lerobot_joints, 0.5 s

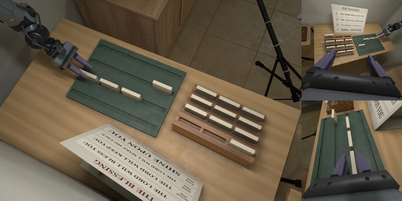R joints -47 57 -55 85 48 18 -137, 35 -377 91, 67 28 -68, 39 -92 0, 32. L joints 60 57 -72 108 -52 20 -131, 438 115 407, -5 -78 -63, -100 2 5, 94. Torso joints 757. Base. Camera 587 -453 998, -30 19 -94, 66 75 -6
{"right_j1.pos": -47.0, "right_j2.pos": 57.1, "right_j3.pos": -54.9, "right_j4.pos": 85.4, "right_j5.pos": 48.0, "right_j6.pos": 17.6, "right_j7.pos": -136.7, "right_grip.pos": 34, "left_j1.pos": 59.6, "left_j2.pos": 57.4, "left_j3.pos": -72.2, "left_j4.pos": 108.3, "left_j5.pos": -51.6, "left_j6.pos": 20.0, "left_j7.pos": -131.2, "left_grip.pos": 100, "t1.pos": 756.8, "forward.pos": 0.0, "left.pos": 0.0, "turn_left.pos": 0.0}

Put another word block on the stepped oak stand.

{"right_j1.pos": -45.3, "right_j2.pos": 54.8, "right_j3.pos": -54.9, "right_j4.pos": 81.9, "right_j5.pos": 46.7, "right_j6.pos": 18.7, "right_j7.pos": -136.4, "right_grip.pos": 25, "left_j1.pos": 59.6, "left_j2.pos": 57.4, "left_j3.pos": -72.2, "left_j4.pos": 108.3, "left_j5.pos": -51.6, "left_j6.pos": 20.0, "left_j7.pos": -131.2, "left_grip.pos": 100, "t1.pos": 756.8, "forward.pos": 0.0, "left.pos": -0.1, "turn_left.pos": 0.0}
